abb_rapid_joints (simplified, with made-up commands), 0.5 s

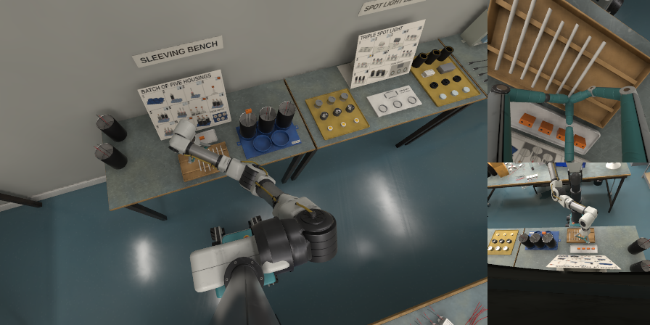R joints 42 -8 -55 65 28 -97 -39, 571 117 3, 1 0 -100, -4 100 0, 1, tips 0 -7 167, 5 4 167, -5 4 168. Torso joints 439. Base. Camera 36 -15 1158, 35 -9 -93, -24 -97 0
MoveAbsJ [42.0,-8.4,-54.6,65.4,28.2,-96.5,-39.1], v10, fine, tool0;
g_MoveTo 0.6;
Set_thumb [0.0,-6.7,166.5];
Set_index [5.5,4.2,167.4];
Set_middle [-4.9,4.3,167.8];
Set_torso [439.1];
Set_base [0.0,0.0,0.0];

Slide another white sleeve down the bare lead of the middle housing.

MoveAbsJ [34.5,7.5,-54.0,99.2,14.3,-100.6,-33.6], v300, fine, tool0;
g_MoveTo 0.2;
Set_thumb [0.0,-3.1,165.2];
Set_index [1.6,0.5,164.6];
Set_middle [-1.2,0.4,164.3];
Set_base [0.0,-0.1,0.0];
